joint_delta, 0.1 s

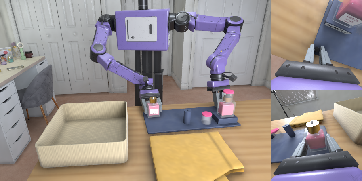R joints 63 0 69 74 -40 71 92, 570 142 39, 91 33 -25, 34 -94 0, 62. L joints 38 87 115 112 -102 -67 -97, 445 455 25, 27 15 -95, 49 -87 0, 21. Torso joints 793. Camera 1398 271 491, -89 -23 -39, -23 97 -4

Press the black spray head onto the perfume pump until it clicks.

R499498500495503496501490 L500499500498500502499479
